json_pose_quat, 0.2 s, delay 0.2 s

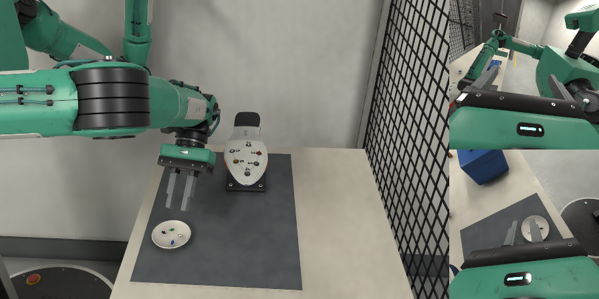R 514 -74 96, -14 -70 -70, -96 27 -7, 24. L 337 249 483, -10 -99 -7, -99 10 11, 110. Camera 670 -768 713, -7 82 -56, 100 7 -1
{"right": {"position": [0.514, -0.074, 0.096], "rotation": [0.288, 0.547, -0.742, 0.259], "gripper": 0.024}, "left": {"position": [0.337, 0.249, 0.483], "rotation": [0.530, 0.518, -0.517, 0.429], "gripper": 0.110}}

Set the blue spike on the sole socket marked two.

{"right": {"position": [0.500, -0.084, 0.054], "rotation": [0.354, 0.576, -0.663, 0.323]}, "left": {"rotation": [0.530, 0.517, -0.517, 0.429]}}
